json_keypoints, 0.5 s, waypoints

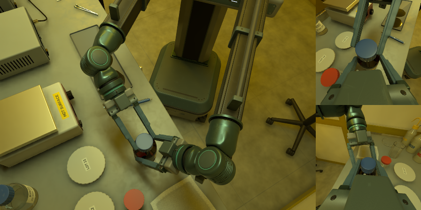R 824 -47 142, 54 70 -47, 79 -61 0, 45. L 829 -34 86, -16 -69 -71, -97 23 0, 67. Camera 1004 25 743, -43 -9 -90, -28 96 4
{"right": {"points": [759.9, -130.8, 199.0, 798.4, -27.0, 142.3, 850.2, -66.8, 142.2]}, "left": {"points": [849.0, 47.8, 171.0, 787.0, -24.4, 86.0, 871.7, -44.5, 85.9]}}

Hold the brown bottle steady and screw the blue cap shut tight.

{"right": {"points": [722.7, -73.6, 198.4, 815.6, -17.0, 140.5, 831.3, -70.6, 140.1]}, "left": {"points": [847.2, 46.5, 172.7, 791.2, -26.6, 86.6, 866.7, -43.2, 86.3]}}
